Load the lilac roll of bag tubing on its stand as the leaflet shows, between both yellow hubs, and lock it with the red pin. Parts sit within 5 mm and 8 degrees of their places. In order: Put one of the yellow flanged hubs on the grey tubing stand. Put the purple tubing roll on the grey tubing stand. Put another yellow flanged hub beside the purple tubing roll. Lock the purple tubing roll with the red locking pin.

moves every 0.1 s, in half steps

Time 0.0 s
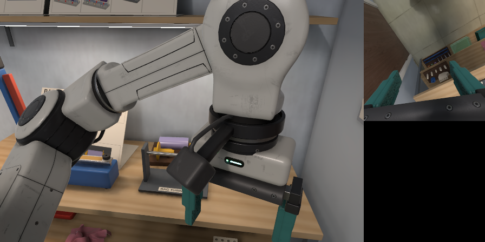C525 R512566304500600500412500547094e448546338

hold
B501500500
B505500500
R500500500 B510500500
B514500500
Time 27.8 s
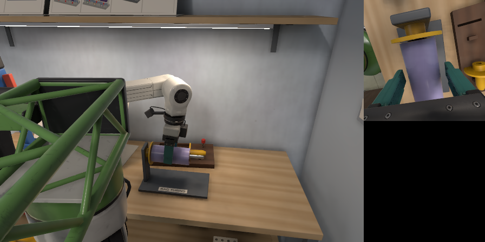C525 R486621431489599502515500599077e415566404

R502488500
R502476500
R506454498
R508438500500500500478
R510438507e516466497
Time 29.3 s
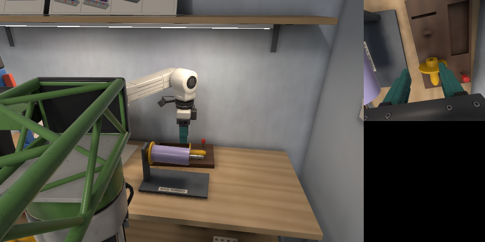C525 R499622462499600499508501600055e434572413

R507524524
R505512510
hold
hold
hold
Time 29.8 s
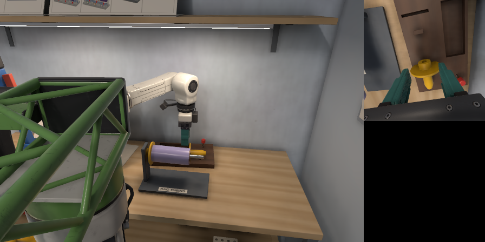C525 R500626465499600500508500600055e436575414

R498508500
R498522500
R498544500500498500500
R500558500
R500558500e496526502
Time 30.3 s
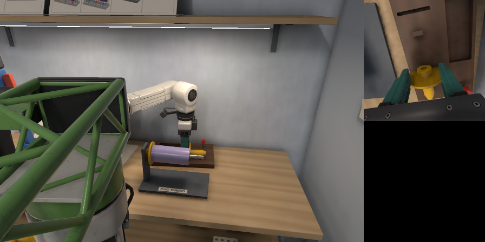C525 R500636466499600500508500600055e435579414

R500548498
R500536498
R502526500
R502514500
hold
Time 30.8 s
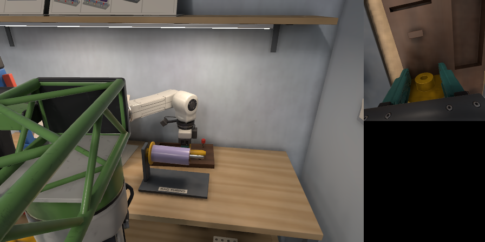C525 R500643465499600500508500600055e435584415

hold
R500498500500500500460
R500498500500500500460
R500498498500500500460
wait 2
R500500500500500500460
R500500500500500500460
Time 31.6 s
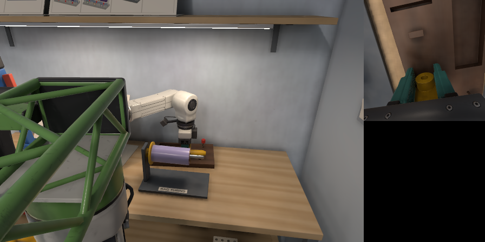C525 R500643465499600500508500600032e435584415

hold
hold
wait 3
R500486500
R502472500500498500500
R506454496500490500500
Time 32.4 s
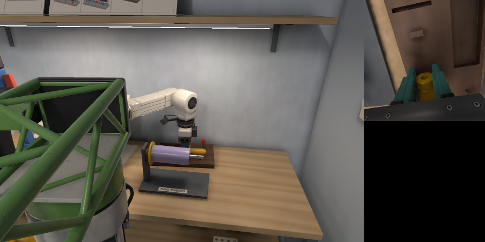C525 R500640465499600500507500600031e435583414

R514448491500478500500
R519456487500460500500e512470499
R525470485500446500500e516476501
R527478483500434498500e514482501
R531482480500428498500e514488501
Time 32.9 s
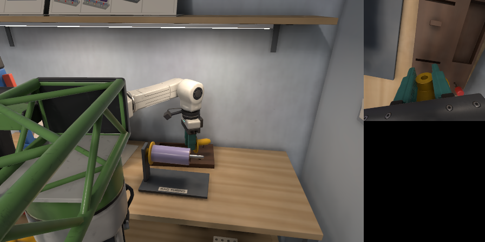C525 R505630462499600500467500595030e438576414

R533486478500424498500e514490501
R535490478500424500500e520490503
R535490476500424500500e522488503
R539490474500424498500e518490501
R539490474500424498500e520488501
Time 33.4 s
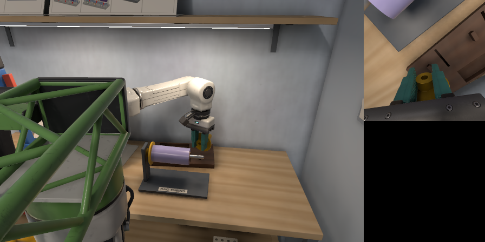C525 R515628456500600500414500551030e443573415

R539492474498424500500e524488501
R539494472498424500500e524490501
R539494470500422500500e522492501
R539494470500422500500e524490501
R539494470500424498500e522484499
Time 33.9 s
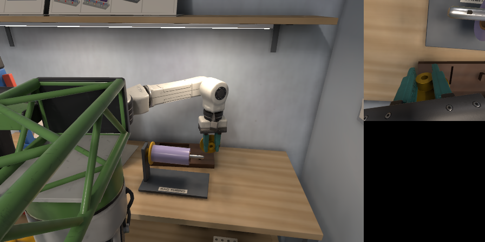C525 R525626448500600500402500482030e449570415

R536494468500424498500e522486499
R536494466500424500500e524488499
R532494466500424500500e522488499
R532494464500424500500e520486497
R530494462500422500500e520486497
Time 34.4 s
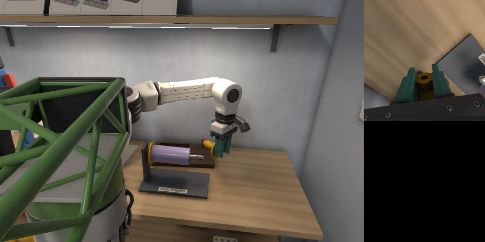C525 R534625439500600500436500423030e455567414

R528494457500424500500e516482495
R523494443500434500500e510478493
R517492433500448500500
R509492443500470500500
R502494462
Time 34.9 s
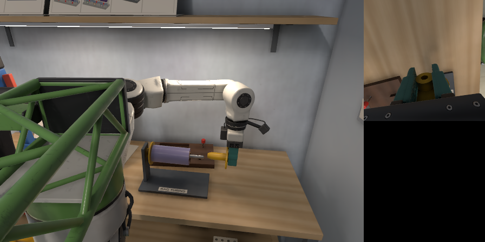C525 R539623425500600501484501401030e458562413

R499498482
hold
R500498498500498500500
hold
hold
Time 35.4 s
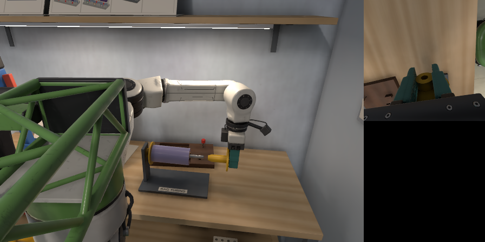C525 R539623422500600500485500401030e457561413

R494500502
R486500503
R484500501
R484498501
R486498501
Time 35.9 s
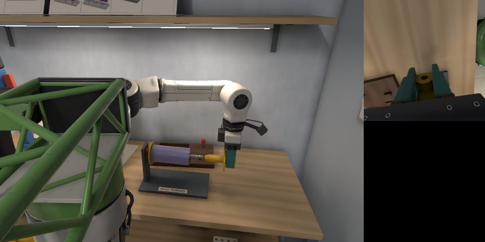C525 R536623423500600500485500401030e454561413

R488498503
R494500500
hold
hold
R490498501
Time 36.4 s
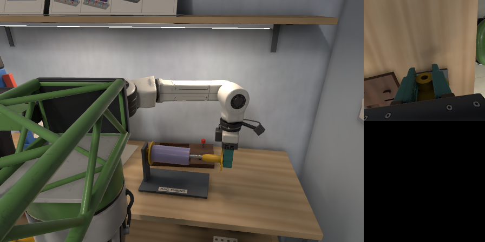C525 R534623423499600500485500401030e453561413

R478498503
R462498506e462492494
R452500506e454492492
R452500506e456496492
R460500506e462500494
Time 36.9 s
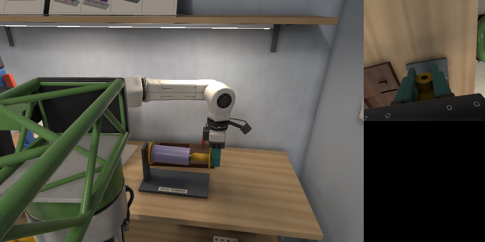C525 R524623425500600500485500401030e443560411

R464498504e466500494
R464498506e466498492
R458500506e461498490
R452500506e457498488
R458498506
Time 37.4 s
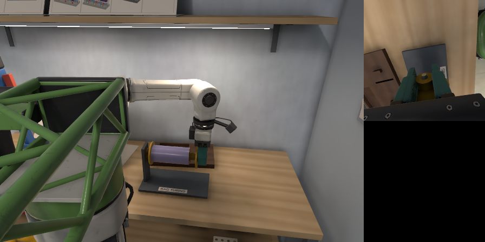C525 R513623426500600500485500401030e433560409

R468498504
R478500503
R482500503
hold
hold
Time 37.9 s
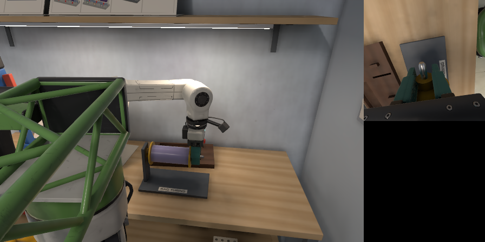C525 R509623427500600500485500401030e428560408

R498498500
hold
R498500500500500500519
hold
hold
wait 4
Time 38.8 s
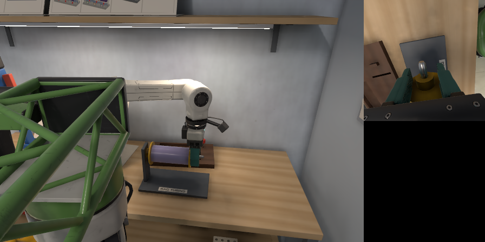C525 R508623427500600500485500401049e428560408

hold
R500496500
R502486500
R504474500500500500489
R510454497
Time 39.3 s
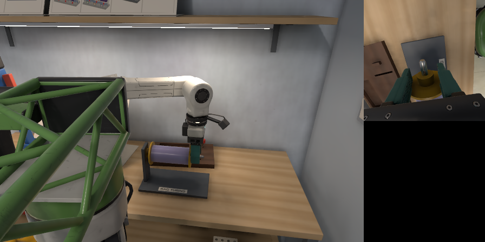C525 R509619427500600500485500401049e428559407

R514438501500504500500e518468493
R521440513500518504500e530478500
R527452527502532506500e543506516
R528474541502546508500
R525490553505558510500
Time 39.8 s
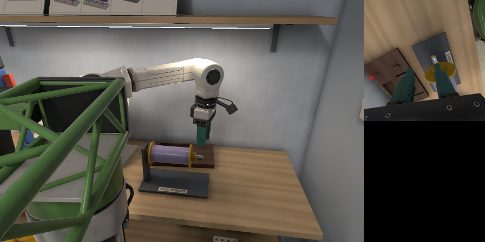C525 R515607434496600502459500409038e437557409

R519504565507566510500
R516514573507570510500
R512524579509572510500e535518510
R510530584510572507500e526518509
R506536586512572505500e516524509
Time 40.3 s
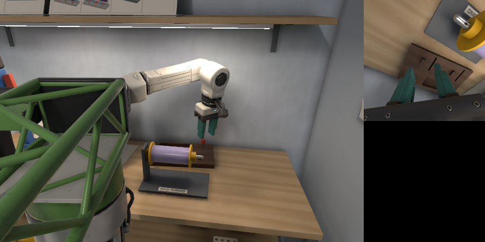C525 R519613454493599512412500453038e448562412

R505542588512572505500e510530509
R503546590514570503500e509536512
R501548592512564501500e507538510
R500544586510548499500
R500540576508530500500
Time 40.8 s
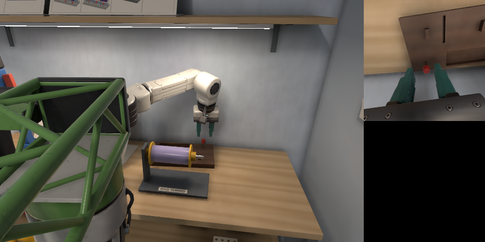C525 R520625477501597523400500505038e452571415

R499530554504514500500
R500518534
R499508516
R500504506502500500500
R500500500
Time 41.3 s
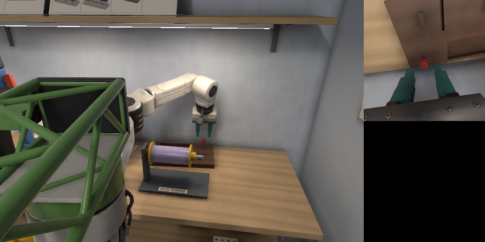C525 R520629484502597524400500509038e456576416

hold
R500500500
R500510502
R502522504
R502534508
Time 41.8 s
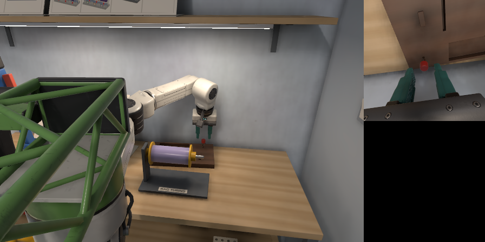C525 R520632484502597524400500509038e456577416

R503542510
R500538508
R500528506
R500512504
R500504500
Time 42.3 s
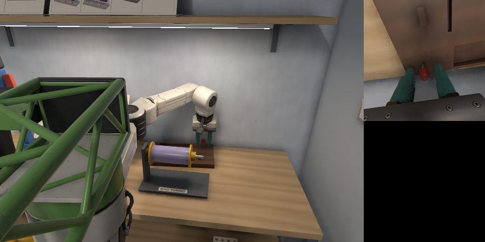C525 R520639486502597524400500509038e457582417

hold
R498500500500500500462
hold
hold
hold
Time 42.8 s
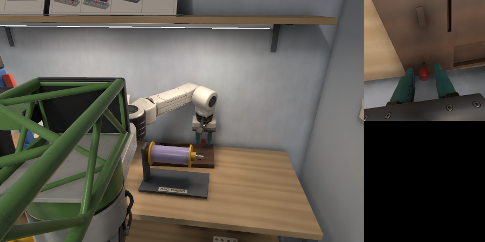C525 R520639486502597524400500509035e457582417

hold
hold
hold
hold
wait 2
R500486500
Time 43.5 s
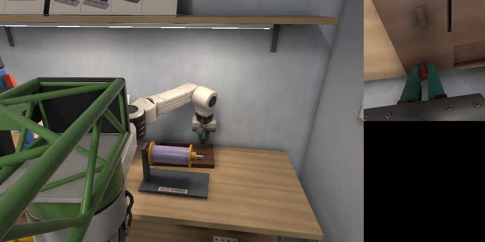C525 R520639486502597524400500509017e457582417

R500470498
R500446494500498500500e500466496
R499432488500490500500e500454494
R494426470500468500500
R491434450498444502500
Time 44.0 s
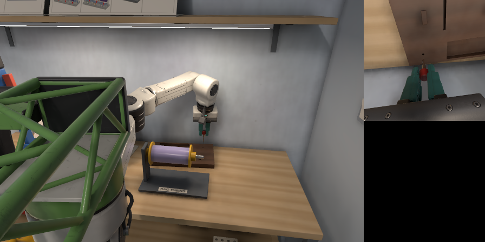C525 R520626483499597525400500498017e456573416

R489444434498432502500
R490452424498426504500e495452486
R488456417496424504500
R487458413496424502500
R485462409496422502500
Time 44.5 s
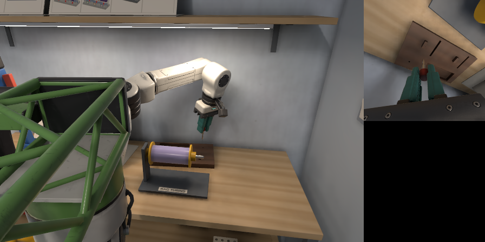C525 R516613463482597517423497437017e454562413

R487464405496422502500e489470489
R487466401494424502500e483468487
R485468397494428500500
R481472401496444500500
R481478411496464500500
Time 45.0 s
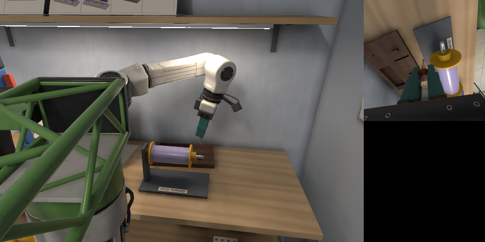C525 R512604437476597501476495403017e448555410

R487486435496482500500
R492492458
R497496480
R498498492
Re500492496
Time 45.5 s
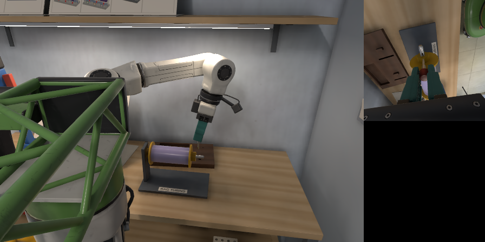C525 R509602427475597497484493402017e444554409

hold
hold
R500510502
R500520502500500502500
R500524500
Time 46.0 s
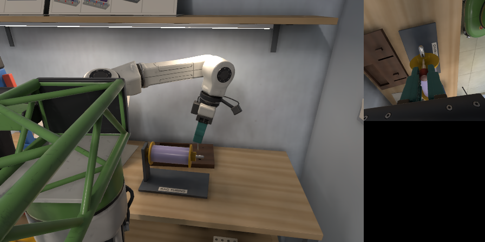C525 R509604428475597497484493402017e444554409

R500524500
R500520500
R500516500
R500510498
R500508500
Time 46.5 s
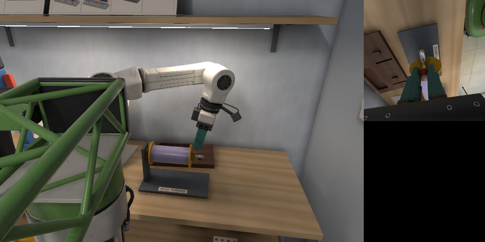C525 R509609428475597497484493402017e444557410

hold
hold
hold
R500504498
R500510498
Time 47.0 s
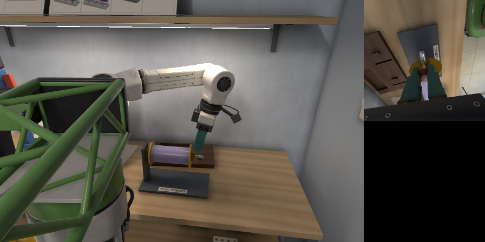C525 R509610428475597497484493402017e444557410

R500514498
R500516498
R500516496
R500512498
R500506498
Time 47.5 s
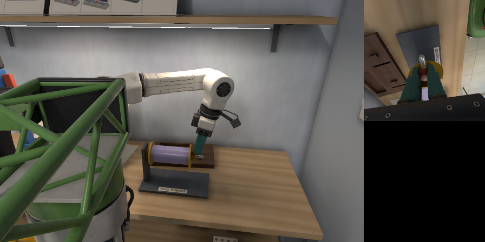C525 R509614427475597498484493402017e443559411

hold
hold
R500500498500500500520
hold
hold
hold
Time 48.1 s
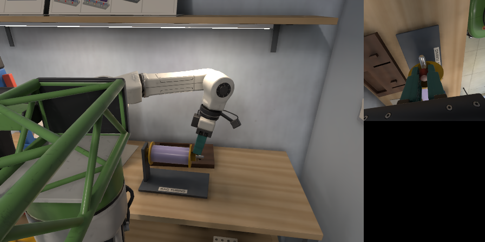C525 R509614427475597498484494402021e443560411

hold
hold
hold
hold
R500498500
R500488502
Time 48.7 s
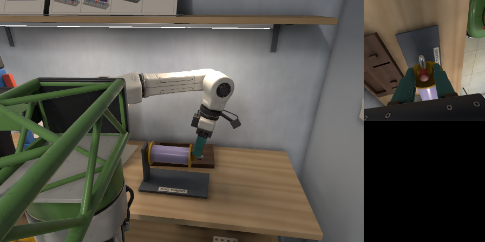C525 R509614427475597497484493402037e443560411

R500472502
R504446502e509468489
R512426499
R526418495
R534426490
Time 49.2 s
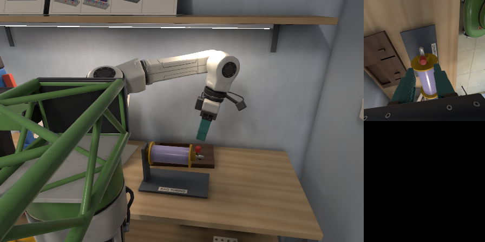C525 R513597427475597497484493402037e447552409

R530446492
R520466495
R510486497
hold
hold
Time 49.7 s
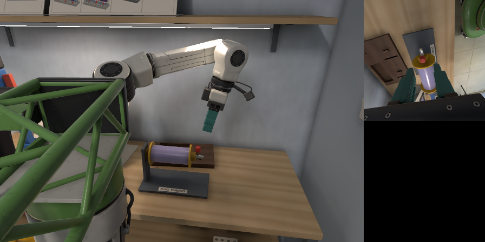C525 R517591426475597497484493402037e452549408

hold
hold
hold
hold
hold
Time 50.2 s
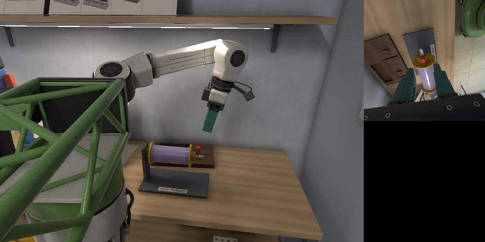C525 R517591426475597498484493402037e452549408

hold
hold
hold
hold
hold
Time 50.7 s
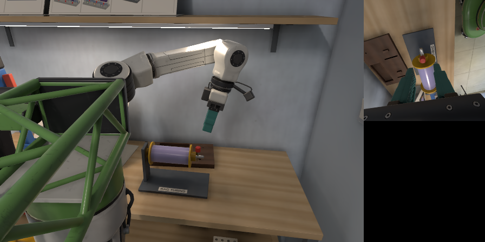C525 R517591426475597498484493402037e452549408

done
